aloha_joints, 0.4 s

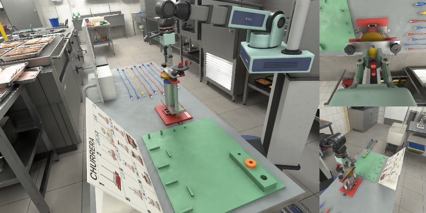R joints -36 102 81 81 0 -101 6, 546 357 292, 1 0 -100, 50 -86 0, 22. Torso joints 703. Base. Camera 372 1265 568, 22 -84 -49, -97 -20 -9
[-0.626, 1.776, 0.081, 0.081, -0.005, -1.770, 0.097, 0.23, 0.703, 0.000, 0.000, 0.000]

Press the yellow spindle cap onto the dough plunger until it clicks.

[-0.625, 1.784, 0.082, 0.082, -0.003, -1.780, 0.097, 0.00, 0.703, 0.000, 0.000, 0.000]
